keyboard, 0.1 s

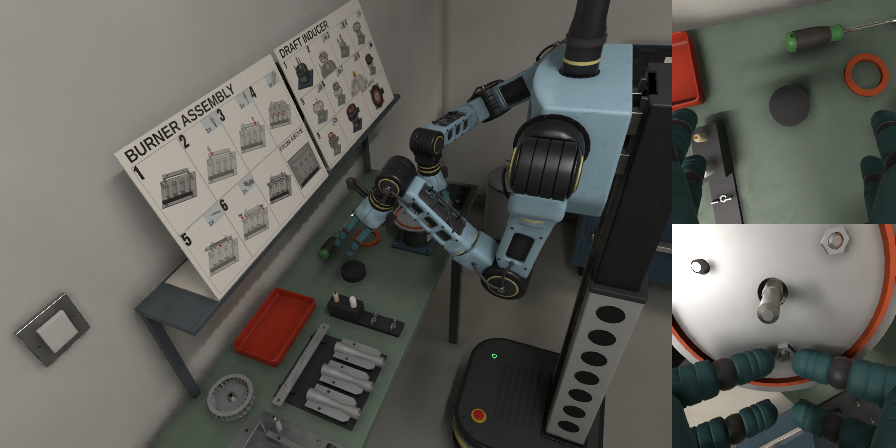R 171 791 1024, 7 100 3, -40 0 91, 8, tips 19 -13 109, 19 12 108, -19 12 108, -19 -12 108. L -29 691 835, -38 87 33, 65 0 76, 112, tips 19 66 131, 19 -66 131, -19 -66 131, -19 66 132. Base. Camera 876, -8 62 78, 99 13 0

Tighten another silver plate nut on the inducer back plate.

R> a2 w2 q8 x1
